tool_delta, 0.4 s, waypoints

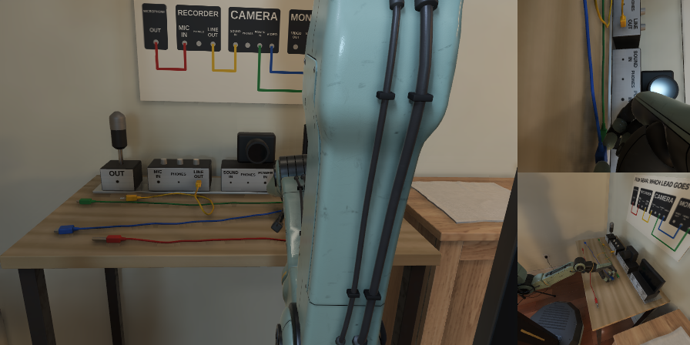R 118 346 843, 56 64 52, -61 -11 79, 8, tips 22 36 129, 24 74 131, 8 52 90, -13 48 80. Base. Camera 1163, 1 30 95, 100 -3 0

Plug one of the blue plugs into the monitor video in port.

R448503495482503484492t502517492i503482491m500500496r500500496
